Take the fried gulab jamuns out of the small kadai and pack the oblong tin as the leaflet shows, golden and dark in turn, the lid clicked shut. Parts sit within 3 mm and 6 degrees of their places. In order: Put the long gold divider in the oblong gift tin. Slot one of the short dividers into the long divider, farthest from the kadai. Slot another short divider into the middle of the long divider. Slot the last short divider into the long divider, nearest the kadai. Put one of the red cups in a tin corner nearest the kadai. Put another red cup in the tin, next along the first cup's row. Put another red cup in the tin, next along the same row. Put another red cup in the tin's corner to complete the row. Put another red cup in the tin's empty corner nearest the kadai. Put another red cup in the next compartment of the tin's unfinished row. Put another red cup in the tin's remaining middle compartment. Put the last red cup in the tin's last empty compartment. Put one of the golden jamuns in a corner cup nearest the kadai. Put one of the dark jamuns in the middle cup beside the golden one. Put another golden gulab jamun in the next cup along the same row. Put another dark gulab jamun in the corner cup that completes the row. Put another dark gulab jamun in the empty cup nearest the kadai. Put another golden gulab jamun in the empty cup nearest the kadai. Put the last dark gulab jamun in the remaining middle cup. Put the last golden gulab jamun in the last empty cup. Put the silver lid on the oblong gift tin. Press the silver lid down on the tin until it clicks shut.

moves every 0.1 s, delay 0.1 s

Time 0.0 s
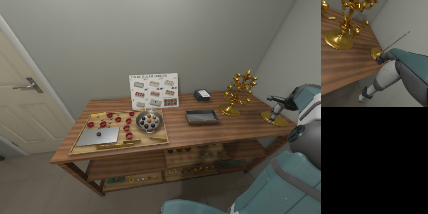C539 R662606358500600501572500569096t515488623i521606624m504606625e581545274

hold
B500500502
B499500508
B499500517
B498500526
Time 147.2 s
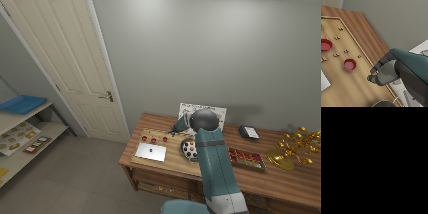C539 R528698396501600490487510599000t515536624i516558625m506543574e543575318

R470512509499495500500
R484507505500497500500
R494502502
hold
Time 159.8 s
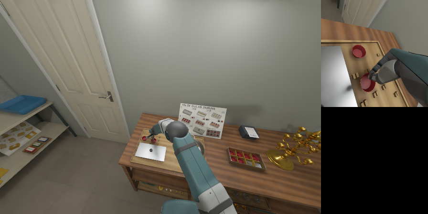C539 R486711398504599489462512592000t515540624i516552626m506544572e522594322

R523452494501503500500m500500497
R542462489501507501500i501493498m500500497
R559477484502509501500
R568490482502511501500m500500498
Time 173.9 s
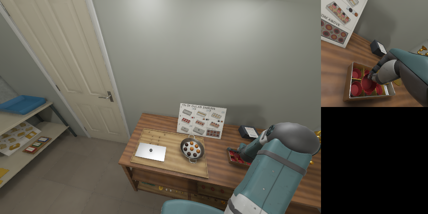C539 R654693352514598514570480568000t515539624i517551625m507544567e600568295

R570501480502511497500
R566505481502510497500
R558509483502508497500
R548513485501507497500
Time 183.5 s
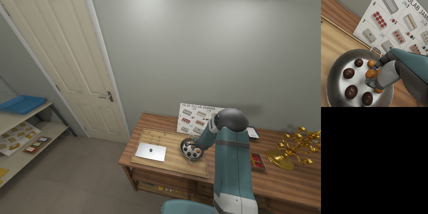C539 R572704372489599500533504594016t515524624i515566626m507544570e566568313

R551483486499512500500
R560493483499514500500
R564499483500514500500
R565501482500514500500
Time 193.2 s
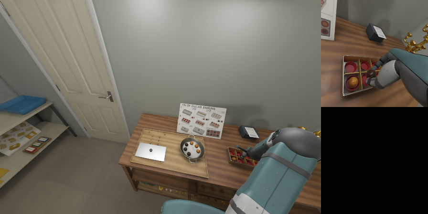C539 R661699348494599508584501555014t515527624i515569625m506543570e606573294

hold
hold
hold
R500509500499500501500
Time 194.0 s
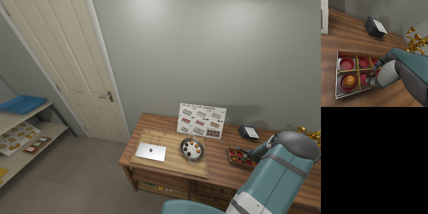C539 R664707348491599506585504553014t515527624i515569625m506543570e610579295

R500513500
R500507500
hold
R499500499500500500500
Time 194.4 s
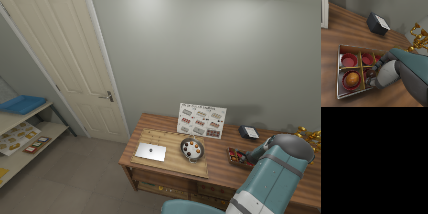C539 R664713348491599506585504553014t515527624i515569625m506543570e611584297

hold
R500500500
hold
Rt500502500i500498500
Rt500499500i500499500
Rt500498500i500502500
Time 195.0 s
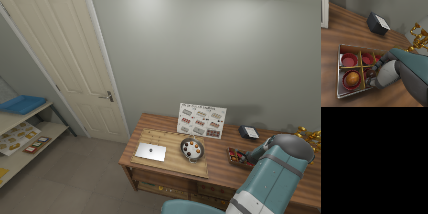C539 R664713348491599506585504553015t515527625i515569625m506543570e612584297

hold
hold
Rt500498500i500499500m500500501
R500494500i500499500m500500502
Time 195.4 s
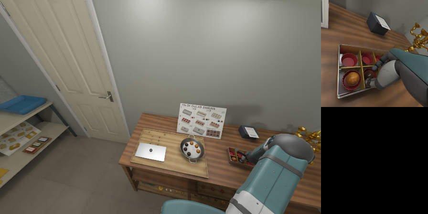C539 R664713348491599506585504553017t515525625i515571625m506543570e612584297

R500484500i499500500
R497472501i500501500m500500502
R491463502500499500500m500500502
R476464506501497500500m500500502
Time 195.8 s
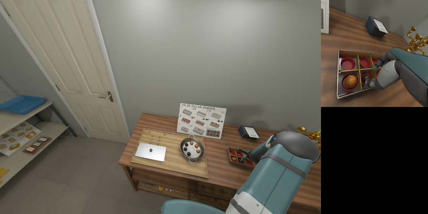C539 R663704348491599507584504553019t515523625i515571625m506543572e609579295

R456473512502495500500m500500502
R441485516503493501500
R434494518503492501500
R432499519503491501500
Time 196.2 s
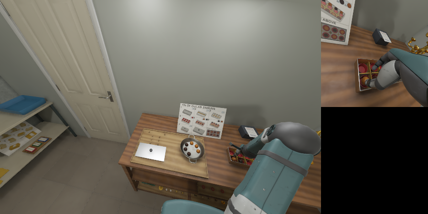C539 R644694353491599509580502560019t515523625i515571625m506543574e599567295

R431501520503490501500
R430501520503489501500
R430501520503489502500
R434501519503489502500
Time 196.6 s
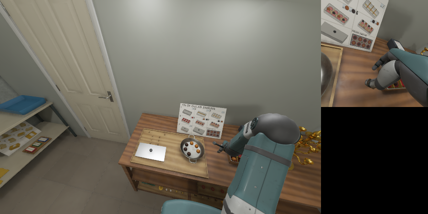C539 R616694360488599512570499572019t515523625i515571625m506543574e587563300

R440503518503490502500
R449506515503491502500
R459508512502493502500
R472506508501495501500
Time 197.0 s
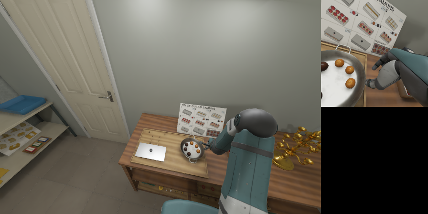C539 R593696366485598514560498580019t515523625i515571625m506543574e577563305

R486503504
hold
hold
hold
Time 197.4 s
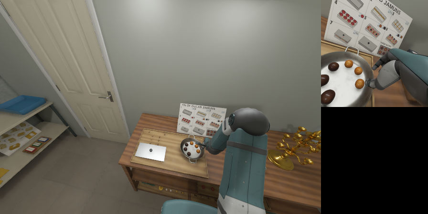C539 R588697368483598514557498582019t515523625i515571625m506543574e574564308

hold
R495508499500499500500t500498500i499501500
R491516498
R491523498500499500500i500501500
R494525499500499500500
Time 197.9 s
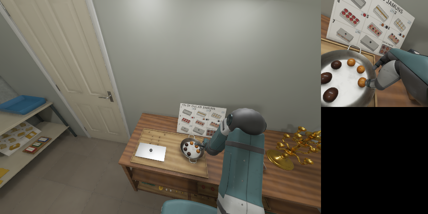C539 R586700368483598514556498583020t515522625i515572625m506543574e573566310

R497523499
R499520500
R500515500
R500512500
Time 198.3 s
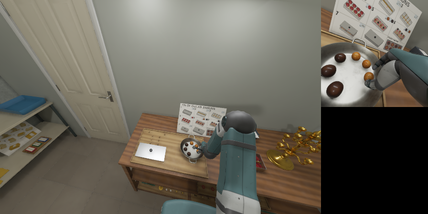C539 R584710367483598514555498583021t515521625i515572625m506543574e575574315

hold
R500502500
hold
hold
Rt501506500i500495500
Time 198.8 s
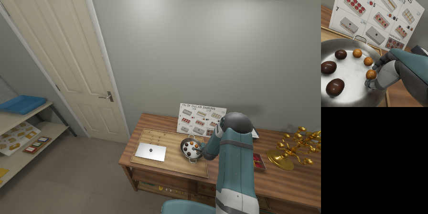C539 R584713367483598514555498583021t515521625i515572625m506543574e575577317

hold
Rt500506500
Rt500501500i500499500
Rt500503499i500496499m500500499
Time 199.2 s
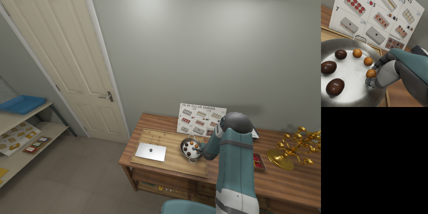C539 R584713367483598514555498583015t515526625i515569626m506543574e575577317

Rm500500498
R500495500t500504499i500495499m500500497
R500486500m500500497
R502474500
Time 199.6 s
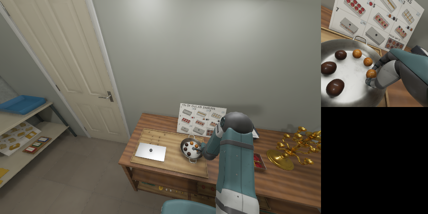C539 R584712367483598514555498583014t515526624i515568625m506543572e575576317

R505464499500501500500
R517465495500504500500
R536473490500509500500
R552484486500512500500
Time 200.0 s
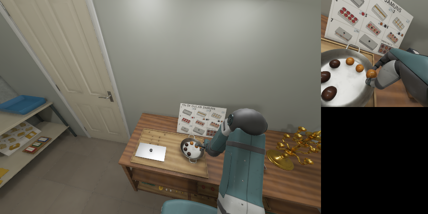C539 R590698366484598515559498581014t515526624i515568625m506543570e575566309

R561493485500514500500
R564498484500514500500
R565500482500514500500
R566500481500514500500
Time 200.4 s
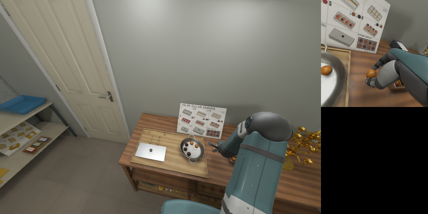C539 R614695360486597518574498568014t515526624i515568625m506543570e584563302

R566500482500513500500
R566501482500513500500
R567501481500512499500
R566500481500512499500
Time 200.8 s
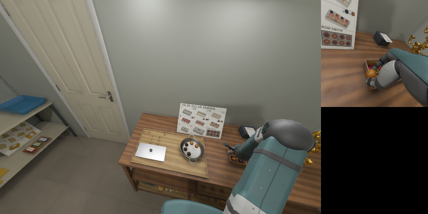C539 R641696353490597520585498552014t515526624i515568625m506543570e596566297

R565500481500511499500
R560503482500510500500
R554507484500508500500
R544510487500506499500
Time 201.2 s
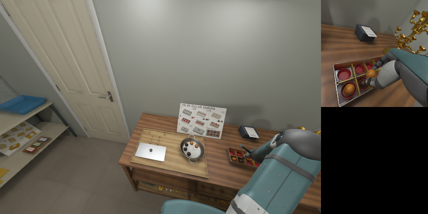C539 R666696347493597521592499538014t515526624i515568625m506543570e606571292

R534511489500505499500
R522509492
R510505496
R503501498
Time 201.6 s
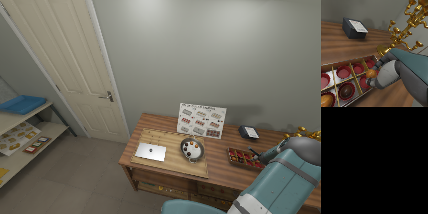C539 R678700343494598521594498533014t515526624i515568625m506543570e613578290

hold
hold
hold
R501510500
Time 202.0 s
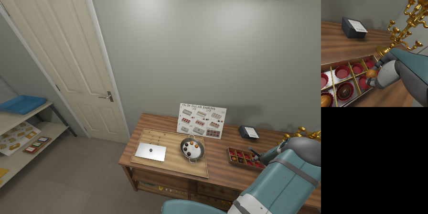C539 R679700343495598521594498533014t515526624i515568625m506543570e614579290

R501520500
R500524500
R500522500
R500517500
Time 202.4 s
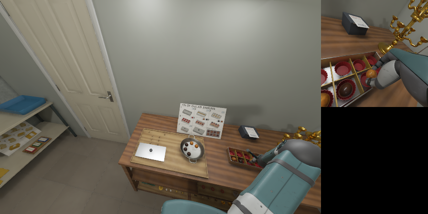C539 R679708343495598521594498533014t515526624i515568625m506543570e616584291

R499514499
hold
R500502500
hold
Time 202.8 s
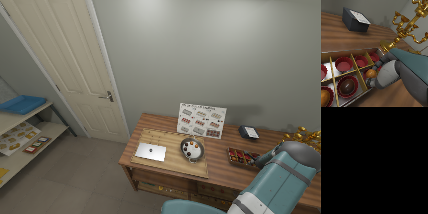C539 R679713343495598521594498533014t515526624i515568625m506543570e617588292

hold
Rt499502500i500498500
Rt500501500i500499500
R500494500t500498500i500502500
R500484500i500501500
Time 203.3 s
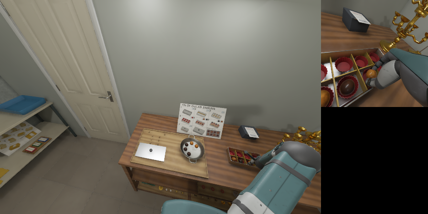C539 R679713343495598521594498533015t515526625i515568626m506543570e617588292

R497472501
R491462502500499500500m500500501
R476463506499495500500m500500502
R455473511498490499500
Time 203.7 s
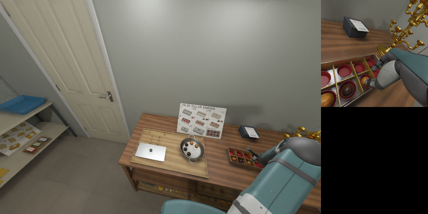C539 R676700344495598522594497534017t515524624i515569626m506543570e614579291

R439485516497486498500m500500502
R432494518497484498500m500500502
R430499519497484498500
R430500519497483498500m500501502
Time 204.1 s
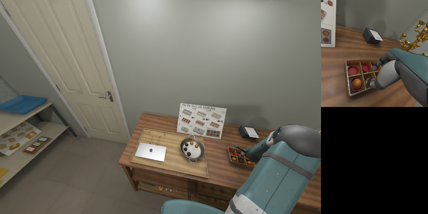C539 R651694349495598517585496552017t515524624i515569626m506543573e602568292

R429500520497482498500
R428501520498481498500
R427501520498480498500
R428501520498480498500
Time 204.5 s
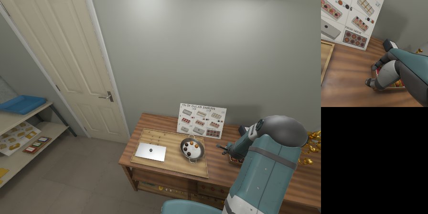C539 R623694356495599511568495573017t515524624i515569626m507544574e590563298

R427500520498479497500
R427500520499479497500
R427501520499479497500
R426501519499479498500
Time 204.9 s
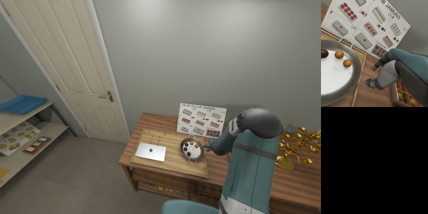C539 R594694364497600508543494590017t515524624i515569626m507544574e577561303

R430502518499480498500
R436503516499481498500
R446505514499484498500
R457507511500488499500
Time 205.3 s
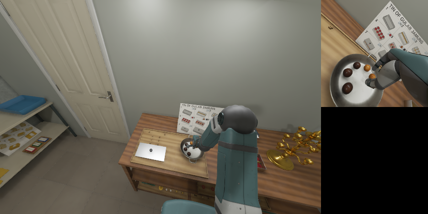C539 R568695370500600505517495598017t515524624i515569626m507544574e564561308

R470506507500492499500
hold
R494501501
hold
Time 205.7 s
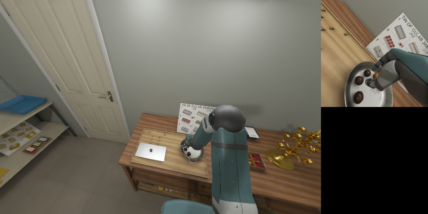C539 R558697372501600505507495600017t515524624i515569626m507544574e558563310

hold
hold
R500509499t500497500i500503500
R500518499
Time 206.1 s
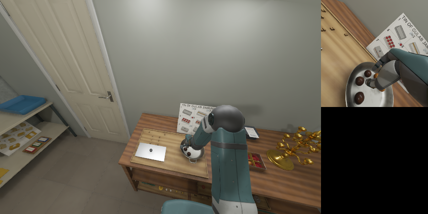C539 R558697372500600505507495600017t515524624i515569626m507544574e557563310

R500524500
R500524500
R500523499
R500519499
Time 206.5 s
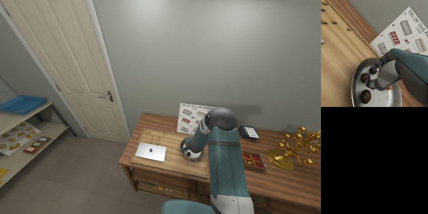C539 R558707372500600505507495600022t515521624i515572626m506544574e558570316

R500515500501500500500
R500511500
R500506500
hold
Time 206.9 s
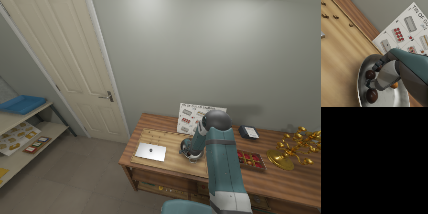C539 R558713372500600506507494600022t515521624i515572626m506544574e558576320

hold
Rt500506500i500494500
hold
Ri500494500
Rt500502500
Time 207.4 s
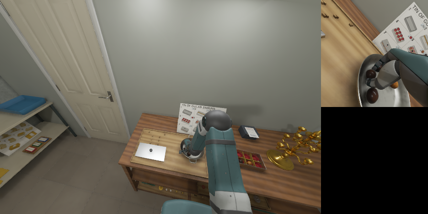C539 R558713372500600506507494600016t515525624i515568626m506544574e558576320

Rt500503499i500496499m500500499
Rm500500497
R500499500t501505499i501495499
R500490500m500500497
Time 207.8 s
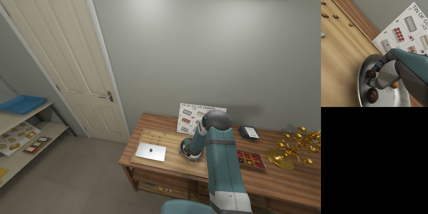C539 R558713372500600506507494600015t515526624i515567626m507544573e558576320

R501478500m500500497
R506466498500502500500t500504499i500496499
R515460496500504500500
R535468492500509500500
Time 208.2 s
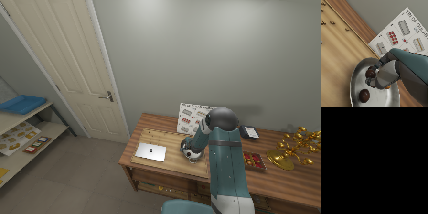C539 R559703372500600506509494599014t515526624i515567626m507544569e558569315

R554482487500513501500
R566493484499516501500
R570498483499517501500
R571500482500518501500
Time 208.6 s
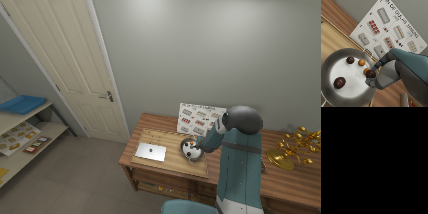C539 R581695366500600505528495596014t515526624i515566625m507544569e567562307

R572501482501518500500
R573501482500517500500
R573501482500517500500
R573501481500516500500
